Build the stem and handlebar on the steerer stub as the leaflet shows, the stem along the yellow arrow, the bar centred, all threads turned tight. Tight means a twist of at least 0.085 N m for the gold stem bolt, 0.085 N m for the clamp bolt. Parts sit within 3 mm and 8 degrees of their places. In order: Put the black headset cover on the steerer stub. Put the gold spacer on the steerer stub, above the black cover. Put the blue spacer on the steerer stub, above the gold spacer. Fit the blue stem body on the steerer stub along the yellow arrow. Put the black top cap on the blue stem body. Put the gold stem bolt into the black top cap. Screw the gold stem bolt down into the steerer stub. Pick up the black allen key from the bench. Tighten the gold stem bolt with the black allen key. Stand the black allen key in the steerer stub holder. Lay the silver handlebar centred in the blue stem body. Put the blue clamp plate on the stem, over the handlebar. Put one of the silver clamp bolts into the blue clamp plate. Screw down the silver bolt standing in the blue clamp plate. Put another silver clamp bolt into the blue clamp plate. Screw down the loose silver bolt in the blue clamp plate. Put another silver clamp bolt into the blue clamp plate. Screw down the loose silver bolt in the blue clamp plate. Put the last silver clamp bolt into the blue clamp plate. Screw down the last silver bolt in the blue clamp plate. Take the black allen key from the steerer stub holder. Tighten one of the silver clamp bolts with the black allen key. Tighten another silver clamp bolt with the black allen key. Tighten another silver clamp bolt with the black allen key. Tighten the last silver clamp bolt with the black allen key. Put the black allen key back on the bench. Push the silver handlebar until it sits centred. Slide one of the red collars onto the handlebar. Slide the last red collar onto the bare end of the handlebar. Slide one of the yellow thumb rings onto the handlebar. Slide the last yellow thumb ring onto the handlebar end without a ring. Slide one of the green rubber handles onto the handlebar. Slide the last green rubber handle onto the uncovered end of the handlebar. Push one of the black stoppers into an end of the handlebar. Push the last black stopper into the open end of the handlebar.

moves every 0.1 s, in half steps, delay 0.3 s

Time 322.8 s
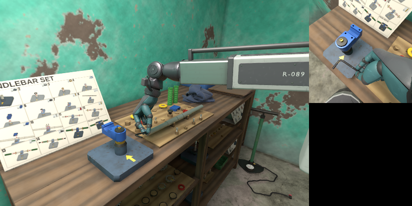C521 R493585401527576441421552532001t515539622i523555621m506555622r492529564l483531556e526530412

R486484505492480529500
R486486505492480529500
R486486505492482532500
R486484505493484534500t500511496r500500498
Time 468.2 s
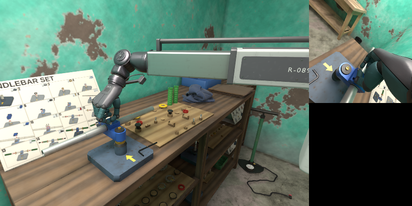C521 R462574391500600499445499416000t518537604i519557604m506536587r491531578l482532570e497522408

Rt500506498i500497498m500498496r500499496l501500497
R503500503500508500500i500497498m500498496l502499496
R503500503500548500500i501496498m500498496r500499496
R503500503500588500500m500498496r500499496l502499496
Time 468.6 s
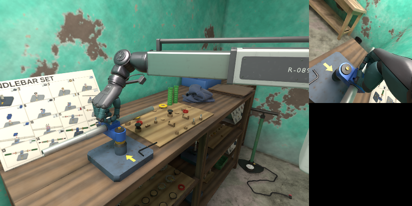C521 R462574391500600499445499416000t518537604i520555602m506536586r491531578l482532569e497522408

R503500503500606500500t501504498m500498496r500499496l501499496
R504500502500610500500m501499496r500499496l501499496
R503500500500610500500m501499496r500499496l501499496
R503500500501610501500m500499496r500499496
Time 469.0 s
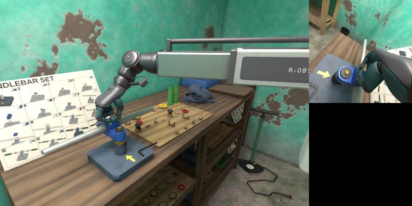C521 R462574392501600499409501458000t517538604i520554603m506533580r492530573l484531564e509521399

R503500497503610500500m500499496r500499496l500500498
R503502497503610500500m500499496r500499496
R500500497503610500500
R499500499503610500500m500500497r500500496l500501499
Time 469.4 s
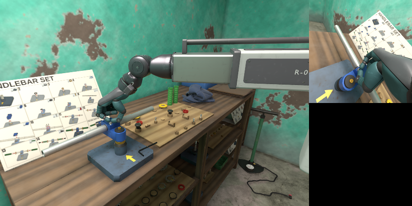C521 R463574392502600498408503539000t517538604i520555603m507532576r492529569l484530559e514521380

R499500499503610500500
R499502499501610499500
R497502500500610497500m500501498r500500497l501501500
R497500500502610496500
